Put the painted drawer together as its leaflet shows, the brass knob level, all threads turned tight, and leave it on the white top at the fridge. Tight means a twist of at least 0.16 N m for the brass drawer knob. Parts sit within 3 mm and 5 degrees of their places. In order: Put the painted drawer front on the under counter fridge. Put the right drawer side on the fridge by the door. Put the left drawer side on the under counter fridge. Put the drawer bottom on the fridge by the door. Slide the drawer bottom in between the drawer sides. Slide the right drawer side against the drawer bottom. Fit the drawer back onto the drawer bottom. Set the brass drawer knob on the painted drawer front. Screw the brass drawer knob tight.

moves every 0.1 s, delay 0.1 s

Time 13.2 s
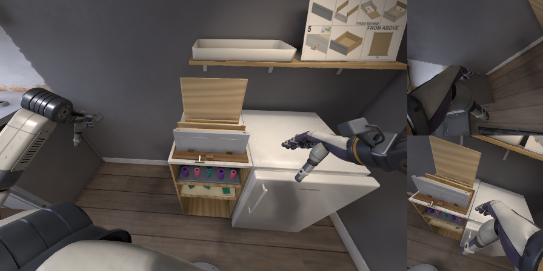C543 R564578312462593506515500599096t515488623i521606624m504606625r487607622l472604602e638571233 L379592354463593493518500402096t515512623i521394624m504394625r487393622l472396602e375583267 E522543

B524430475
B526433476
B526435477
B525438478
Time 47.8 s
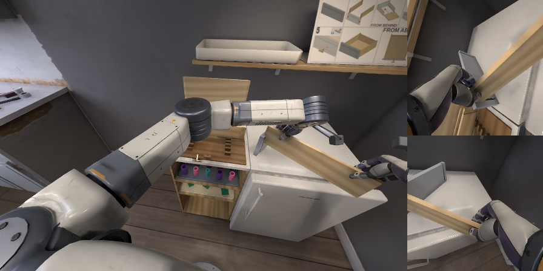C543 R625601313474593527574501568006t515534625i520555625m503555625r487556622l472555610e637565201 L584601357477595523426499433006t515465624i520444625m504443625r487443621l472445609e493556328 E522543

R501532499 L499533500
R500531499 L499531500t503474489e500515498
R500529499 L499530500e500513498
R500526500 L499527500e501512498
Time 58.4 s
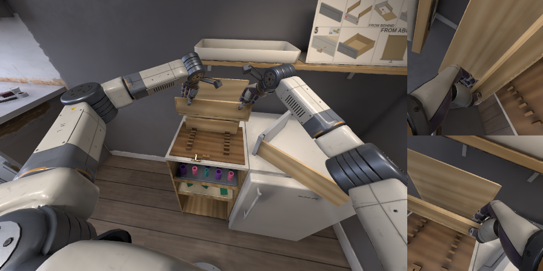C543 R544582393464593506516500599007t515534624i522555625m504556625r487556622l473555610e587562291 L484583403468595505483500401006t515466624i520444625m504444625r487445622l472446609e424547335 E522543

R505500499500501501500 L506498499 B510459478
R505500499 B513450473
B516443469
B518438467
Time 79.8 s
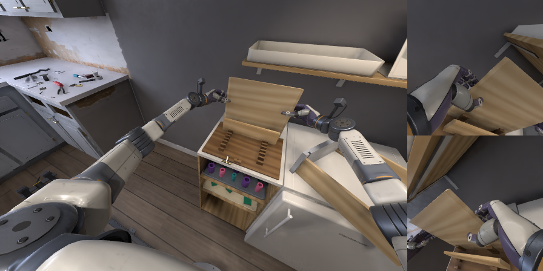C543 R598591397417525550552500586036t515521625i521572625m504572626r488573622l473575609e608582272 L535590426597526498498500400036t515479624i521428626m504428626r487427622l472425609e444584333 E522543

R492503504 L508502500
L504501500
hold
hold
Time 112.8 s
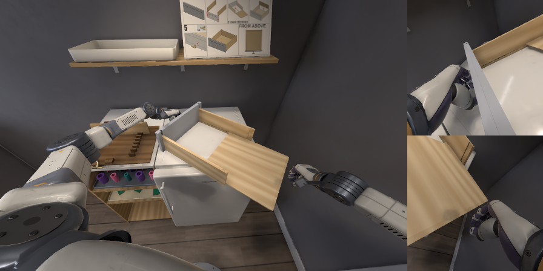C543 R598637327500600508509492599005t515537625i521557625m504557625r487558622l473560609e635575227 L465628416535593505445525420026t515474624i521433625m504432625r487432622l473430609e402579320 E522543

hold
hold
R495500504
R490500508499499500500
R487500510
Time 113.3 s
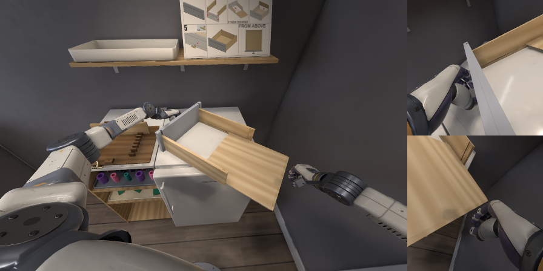C543 R597637328500600508509492599005t515537625i521557625m504557625r487558622l473560609e634576229 L465628416535593505445525420026t515474624i521433625m504432625r487432622l473430609e402579320 E522543

R487500510
R488500509
R487500509
R482500512i500503501
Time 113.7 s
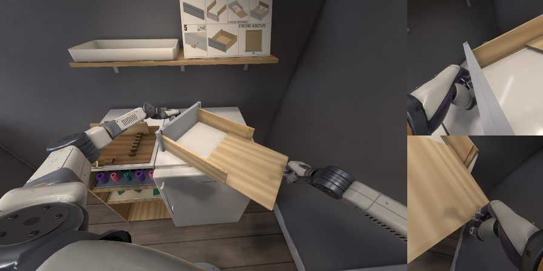C543 R592637331500600507508493599004t515537625i521554624m504557625r487558622l473560609e632578234 L465628416535593505445525420026t515474624i521433625m504432625r487432622l473430609e402579320 E522543

R479500514i500505502
R476499516
R478498515i501504501
R477497515e490502523
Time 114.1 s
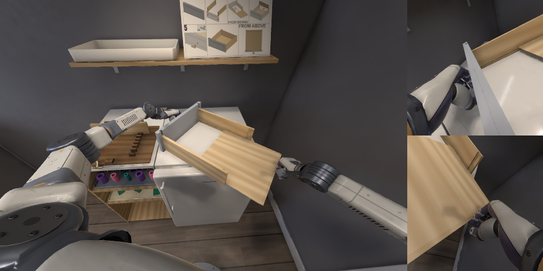C543 R584637337500600507508493599005t515537625i521557626m504557625r487558622l473560609e628581242 L465628416535593505445525420026t515474624i521433625m504432625r487432622l473430609e402579320 E522543

R478496515
R477497515
R477499516
R478500516
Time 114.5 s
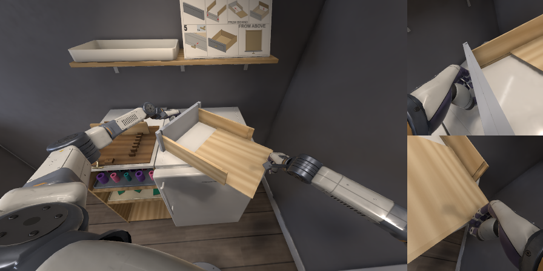C543 R575636343500600507508493599006t515537625i521557625m504557625r487558622l473560609e624583251 L465628416535593505445525420026t515474624i521433625m504432625r487432622l473430609e402579320 E522543

R478500516i500503501
R478499515
R478498515 Li501500500
R477498515
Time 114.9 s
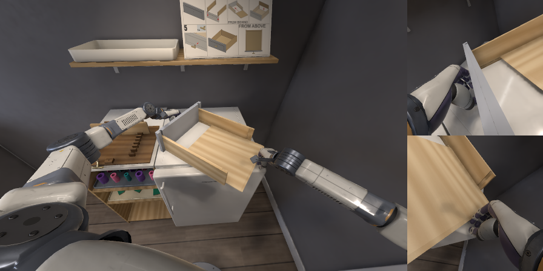C543 R566636349500600507508493599006t515537625i521559626m504557625r487558622l473560609e618585259 L465628416535593505445525420026t515474624i521433625m504432625r487432622l473430609e402579320 E522543

R478498515
R478499515i500501500e483500520
R478499515i500500501e483499520 Li501501500
R477500515i500499500e481500519
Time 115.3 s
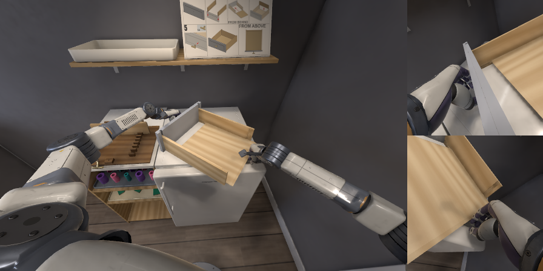C543 R557635355500600507508493599006t515537625i521558626m504557625r487558622l473560609e611585267 L465628416535593505445525420026t515474624i521433625m504432625r487432622l473430609e402579320 E522543

R478499515
R482499512
R487499509
R491499506
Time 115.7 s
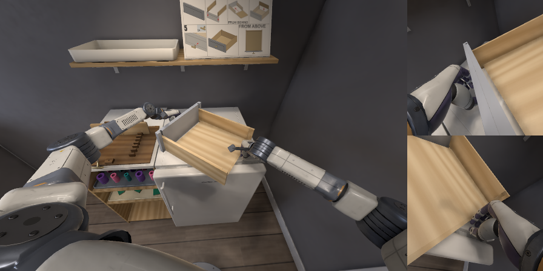C543 R549635361500600507508493599005t515537625i521557626m504557625r487558622l473560609e604586273 L465628416535593505446525420026t515474624i522433625m504432625r487432622l473430609e403579320 E522543

R492499505 Li499500500
R494500504
R496500503i501502500
hold
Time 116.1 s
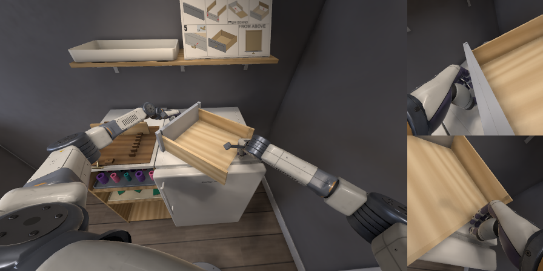C543 R546635363501600507508493599005t515537625i521556625m504557625r487558622l473560609e602586275 L465628416535593505445525420026t515474624i520433625m504432625r487432622l473430609e402579320 E522543

Li501500500
Ri501504501
Ri501505502 Li501499500
hold
Ri501506502 L500499500t500502500i501497500m500498500r500498500l500498500
R498500500i501507502 L498497501i501497500
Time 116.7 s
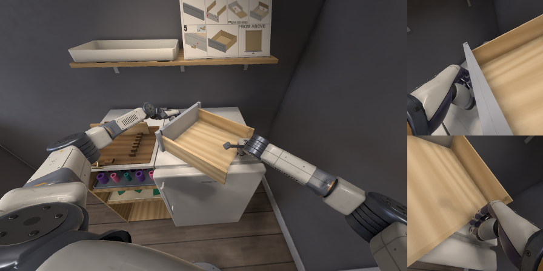C543 R546635363501600507508493599005t515537625i521555625m504557625r487558622l473560609e601586275 L465628416535593505445525420027t515474624i521433625m504432625r487432622l473430609e402579320 E522543

R499500499 L497490502i501497500
Ri501507502 L496483503i501497500
L496473503
R499500500 L496465503i500501500e493482501
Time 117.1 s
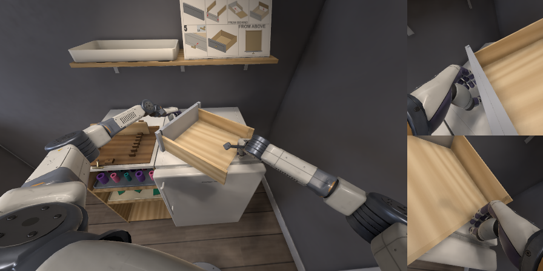C543 R546635363500600507508493599006t515537625i521557625m504557625r487558622l473560609e602586275 L464622417535593505445525420031t515476624i522429625m504430625r487430622l473429609e401576321 E522543

L498458500
L501456495
L505460487499500500500i499501500
L509468478498500501500
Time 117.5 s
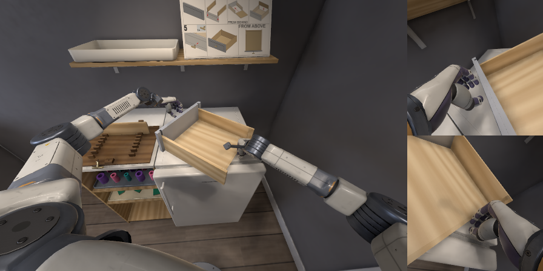C543 R546635363500600507508493599006t515537625i521558626m504557625r487558622l473560609e602586275 L464604414535593505445525420030t515476624i521431625m504430625r487430622l473429609e397569320 E522543

L514479468497500501500
L517488459497500501500
L519495453496500502500
L520498450496500502500
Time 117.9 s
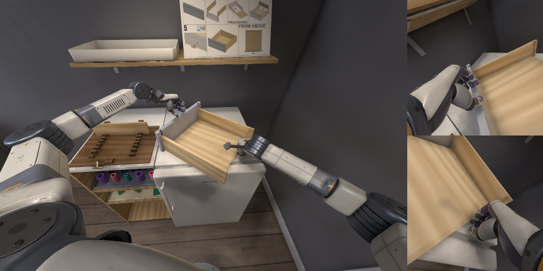C543 R546635363500600507508493599006t515537625i521558626m504557625r487558622l473560609e602586275 L470598399533594502445521419030t515476624i521431625m504430625r487430622l473429609e390564315 E522543

L522498450495500502500
L522499451495501501500
L522501452495501501500
L523505452495502502500
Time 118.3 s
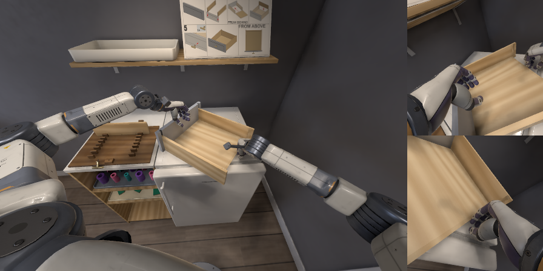C543 R546635363500600507508493599006t515537625i521558626m504557625r487558622l473560609e602586275 L479598378531595496445515418030t515476624i521431625m504430625r487430622l473429609e385562310 E522543

Ri500504501 L524508454495502502500e500498500
L527510454494502502500e503499504
L527511455494502502500
Ri501503501 L528513455494503502500
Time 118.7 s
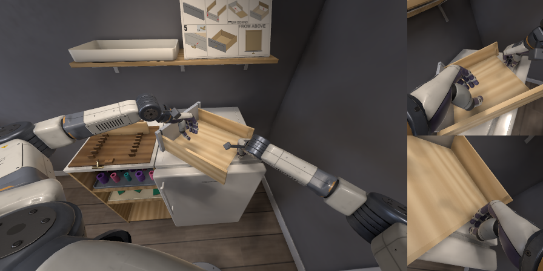C543 R546635363500600507508493599006t515537625i521558626m504557625r487558622l473560609e602586275 L490601358528595488442507419030t515476624i521431625m504430625r487430622l473429609e386561311 E522543

L525515460495503502500
Ri501503500 L522517465496502502500
L516519473497501501500
Ri500503500 L510521482497501500500
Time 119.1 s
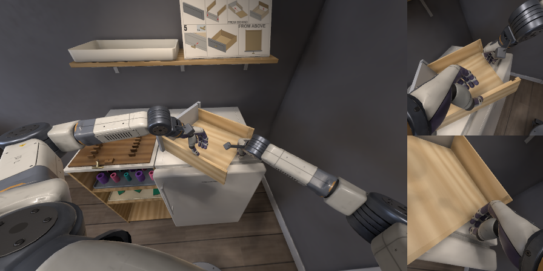C543 R546635363500600507508493599006t515537625i521558625m504557625r487558622l473560609e602586275 L499608344525595482440501420030t515476624i521431625m504430625r487430622l473429609e390566314 E522543

L506522490498501500500
Ri500502501 L502522496
L500519499
L500516500
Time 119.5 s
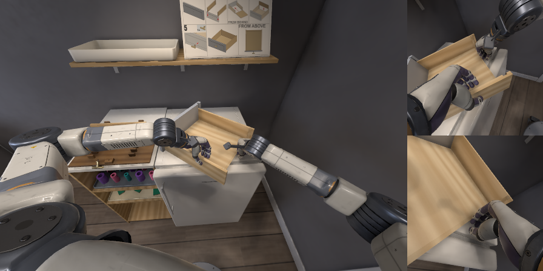C543 R546635363500600507508493599006t515537625i521558625m504557625r487558622l473560609e602586275 L500617341525595480439499420030t515476624i521431625m504430625r487430622l473429609e391569315 E522543

L500511500
L500507501
L499504501
hold
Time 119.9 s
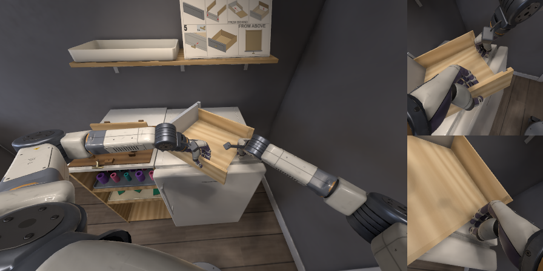C543 R546635363500600507508493599006t515537625i521558625m504557625r487558622l473560609e602586275 L500620341525595480439499421030t515476624i521431625m504430625r487430622l473429609e391571314 E522543

hold
L500500500
hold
Ri501502501 Lt500495500i500504500m500505500r500505500l500505500
hold
Ri501501501 Lt500495500i500504500r500505500l500505500
Lt500496500i500504500m500505500r500506500l500505500
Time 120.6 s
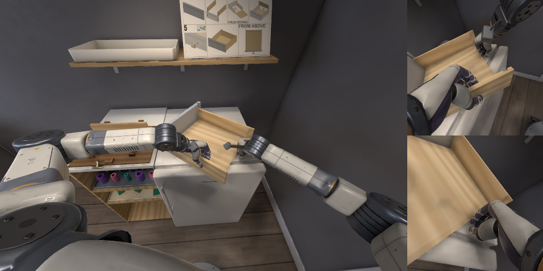C543 R546635363500600507508493599006t515537625i521558626m504557625r487558622l473560609e602586275 L500620341525595480439499420022t515472624i521434625m504435625r487434622l473433609e391571314 E522543

Lt500496500i500504500r500505500l500506500
Lt500496500i500504500m500505500r500506500l500506500
R499500500 Lt500496500i500504500m500505500r500506500l500506500
Ri500502500 Lt500496500i500505500m500505500r500506500l500506500
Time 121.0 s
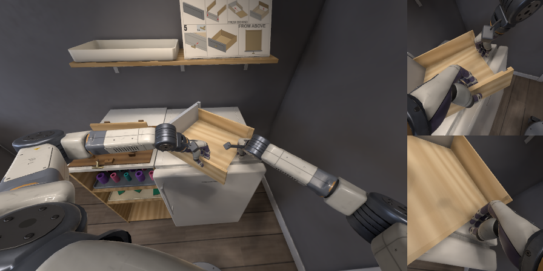C543 R546635363500600507508493599006t515537625i521557626m504557625r487558622l473560609e602586275 L500620341525595480439499420013t515467624i521439625m504439625r487441622l472440610e391571314 E522543

Lt500496500i500499500m500499500r500500499l500506500
Lt500495498i500501499m500501499r500502499l500502500
Lt501487495i500505498m500503498r501503499
Lt502480492i500511497m500506498r501503499
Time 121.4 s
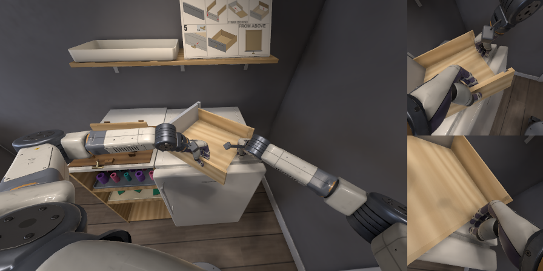C543 R546635363500600507508493599006t515537625i521558625m504557625r487558622l473560609e602586274 L500620341525595480439499421008t515465624i521441625m504442625r487443622l472444610e391571314 E522543

Lt502478491i500511496r501504499
Lt502479492m500506498l500501499
Li499510496l500502499
hold
Lr500504498l501502500
Ri500501501
R502500504501499500500 L504500501500498500500
R506500512502497499500 L511500503500494500500
R509500518503496499500i500502500 L517500504500491500500
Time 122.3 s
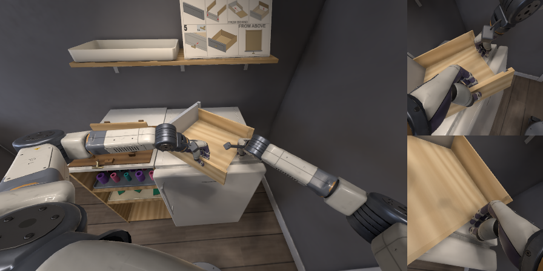C543 R547635364500600508507492599005t515537625i521556626m504557625r487558622l473560609e602586275 L501620341525595481440500420007t515464624i521442625m504443625r487444622l472445610e393572316 E522543

R510500521503496500500 L520500505500489500500
R509500520503495501500i500504501e499494504 L520500506500489500500
R507500520503495500500i500506502 L519500506500490500500
R506501521504495500500 L519500507500490500500
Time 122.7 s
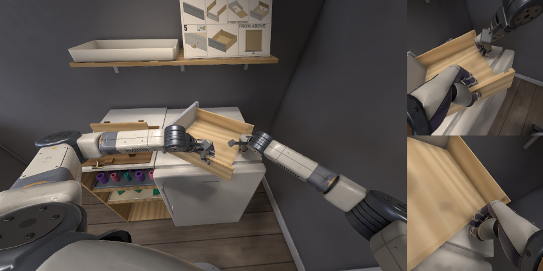C543 R551635372500599512500488599004t515537625i520554624m504557625r487558622l473560609e601584276 L508620344527595485452499412007t515465624i521443625m504443625r487443622l472444610e401577321 E522543

R505501522503496500500i501507502 L519500508500489500500
R505501522503496500500 L519500508500489500500
R504501522503495501500 L519500508500489499500e524507511
R503501521504495501500i502506501 L518500509500490499500
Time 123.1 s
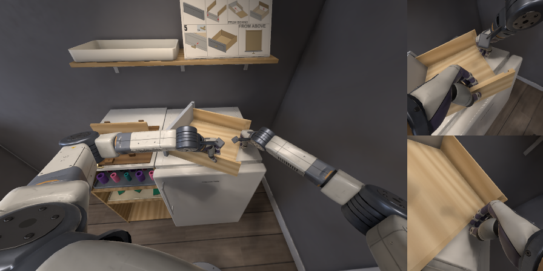C543 R553635381500599516494484599006t515537625i520557625m504557625r487558622l473560609e598583279 L516620347529595489465499406007t515465624i521443625m504443625r487443622l472444610e410580325 E522543

R502501521504496500500 L517500510500490500500
R501501522503496500500 L517500511500489500500
R500501523503495501500 L517500512500489500500
R500501523504495501500 L517500512500489500500
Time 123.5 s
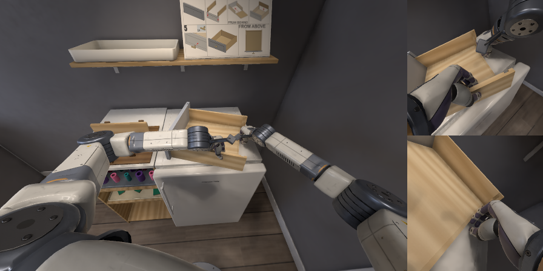C543 R555635390498598520489480597007t515537625i522560626m504557625r487558622l473560609e593582283 L522620352530595493478499402007t515464624i521443625m504443625r487443622l472444610e420583328 E522543

R500500522504495500500i500502501 L516500513500489500500
R499500522503496500500i500501501 L515500513500489499500
R498500521503496501500i500500501 L514500513500490500500
R497501520503496501500i500499500 L513500513500490500500t504478492l500501499
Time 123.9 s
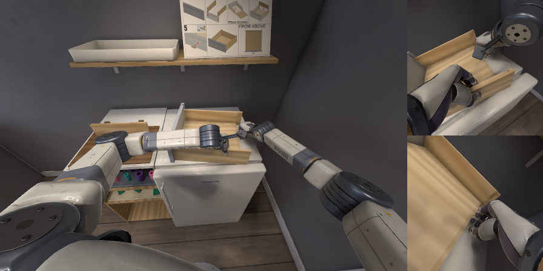C543 R555635399496597524483475595007t515537625i521560626m504557625r487558622l473560609e584580287 L528620357531595497492499400007t515465624i521443625m504443625r487443622l472444610e429585330 E522543

R497501518503497501500 L512500512500491500500
R497501514503499500500 L509500510500493500500
R497500509504501500500 L506500507501495500500
R497500505i500500499 L504500504
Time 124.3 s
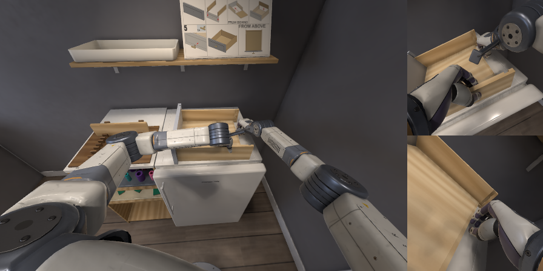C543 R554635406494596528480471594006t515537625i521558626m504557625r487558622l473560609e576580291 L532620361531595500502499400007t515465624i521443625m504443625r487443622l472444609e435586331 E522543

L502500502500498500500
hold
hold
R505495500i500500501 Lt503483494i500506498m500504498r500503499
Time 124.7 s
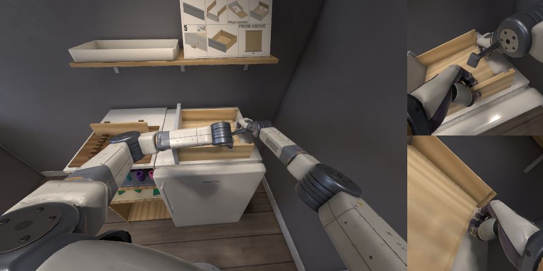C543 R554635407494595530481469593006t515537625i521558625m504557625r487558622l473560609e575580291 L532620362531595500504499400007t515465624i521443625m504443625r487443622l472444609e435586332 E522543

R511489501 Lt501494498i500502499m500501499r500501500l500501500
R517486501 Lt500501500i500499500m500499500r500499500l500499500
R516487500 L501499500t500503500i500497500m500497500r500497500l500498500
R514489500 L501495500t500505500i500495500m500495500r500496500l500496500e500494503
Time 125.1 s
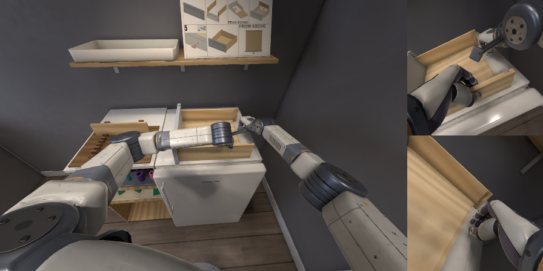C543 R557631407494595530481469593006t515537625i521558626m504557625r487558622l473560609e578578291 L533620362531595501504499400009t515466624i521442625m504442625r487443622l472443609e436586332 E522543

R513490501 L500490500t500514499i500485500m500486500r500485500l500487500
R509492501 L499483500t500512500i500489501m500488500r500487500l500484500
R507494500 L499476500t500508500
R504496500 L498468501t500502500i500498500
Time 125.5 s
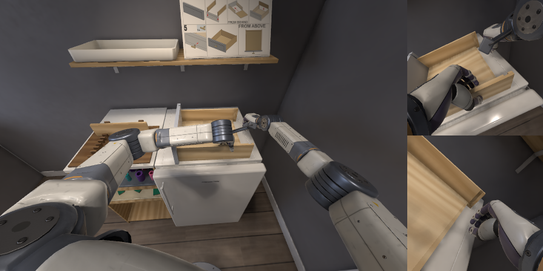C543 R562627407494595530481469593006t515537625i521558626m504557625r487558622l473560609e581576290 L532615362531595501505499400034t515478624i521429625m504429625r487429622l472429610e436583333 E522543

L494465502500500501500
R500500500 L486466505500500502500
L477471507500500503500l501499500
L466478510500500505500e475482500
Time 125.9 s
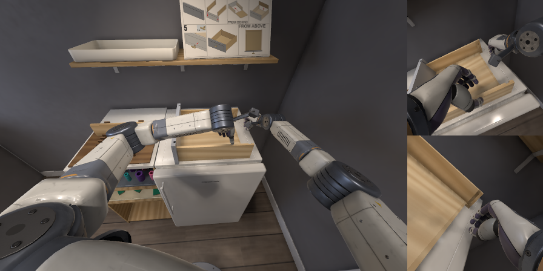C543 R563626407494595530481469593006t515537625i521558626m504557625r487558622l473560609e581576290 L528602363529596501505500400036t515479624i521428625m504428625r487427622l472426609e433576335 E522543

L458485513499500506500e470483497
R500500498501501500500 L451491515499500508500e466484494
R501500494e516500494 L449494516499500508500
R503499488502501501500e527500488 L449495516500500508500
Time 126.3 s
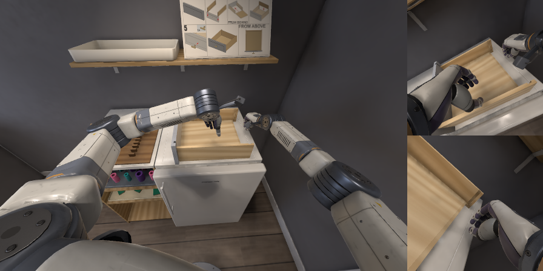C543 R563626407494595531481469593006t515537625i521558626m504557625r487558622l473560609e584576289 L511596368521598500505499400036t515479624i521428625m504428625r487427622l473425609e420570333 E522543

R504498482503502501500 L448495516500500508500
R504499475504502501500 L448495515500500508500
R503499470505503501500 L448495515499499508500
R505498467506503501500 L448495516499499508500
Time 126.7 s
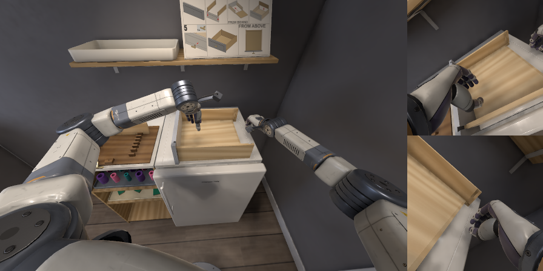C543 R565626399495593535484464592006t515537625i521558626m504557625r487558622l473560609e599579280 L489594375510600500505500400036t515479624i521428625m504428625r487427622l473425609e406566327 E522543

R505497465506503501500 L448495516500500508500
R506497465506504501500 L448497516500500508500
R505497465506504502500 L449499515499500508500
R505498465507503501500 L448502516499499508500e477490482
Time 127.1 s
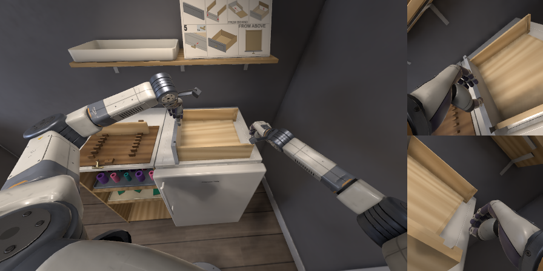C543 R567624385496590544489456589006t515537625i521558626m504557625r487558622l473560609e609589266 L467592381499600499505499400036t515479624i521428625m504428625r487427622l473425609e395563320 E522543

R504498465507503501500 L448505516500499508500e479490482
R503499465508503501500 L448508516500500508500
R501500465508502501500 L449509515500500508500
R500503465509501501500 L448511516500500508500
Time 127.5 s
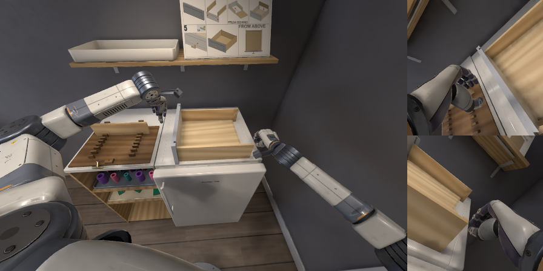C543 R568623371496584554494446584006t515537625i521558626m504557625r487558622l473560609e614599251 L446595388488599498506499400036t515479624i521428625m504428625r487427622l473425609e387560312 E522543

R498504465510501501500 L449511516500499508500
R495505467510500501500 L449511516500499508500
R492504470510500500500e493523465 L449511516500500508500
R489504476508500500500 L448511516500500508500
